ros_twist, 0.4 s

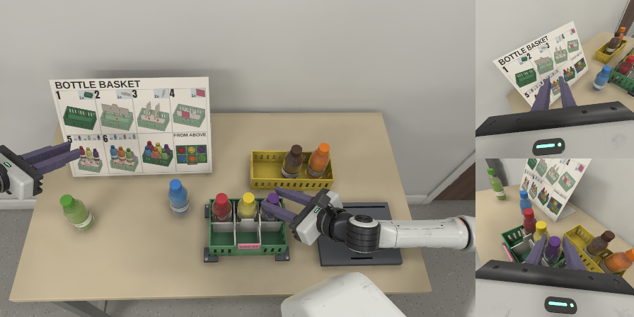R 494 -33 953, 65 51 -57, 62 -78 0, 43. L 642 444 1049, 62 -60 -51, -70 -72 0, 22. Base. Camera 112 141 1812, 51 -10 -85, -15 -99 3

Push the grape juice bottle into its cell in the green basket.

right_twist: {linear: {x: 0.000, y: 0.000, z: 0.006}, angular: {x: 0.00, y: 0.00, z: 0.00}}
right_gripper: {position: 0.019}
left_twist: {linear: {x: 0.000, y: 0.000, z: 0.000}, angular: {x: 0.00, y: 0.00, z: 0.00}}
left_gripper: {position: 0.022}
cmd_vel: {linear: {x: 0.000, y: 0.000}, angular: {z: 0.000}}
